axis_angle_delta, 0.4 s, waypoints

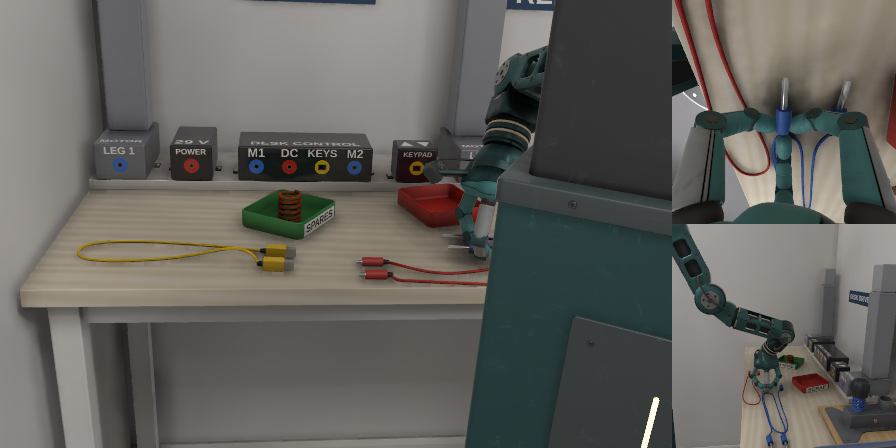R 304 230 786, 0 0 -100, 100 1 0, 14, tips 0 -17 136, 13 7 136, -13 7 133. Base. Camera -592 18 1189, 83 42 -38, 47 -88 4

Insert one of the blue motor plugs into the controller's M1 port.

position: 0.0 0.0 2.1; gripper: 0.0; thumb: 0.0 0.7 -0.4; index: -1.0 -0.6 -0.6; middle: 0.5 -0.3 -0.3
base: 0.0 0.0 0.0
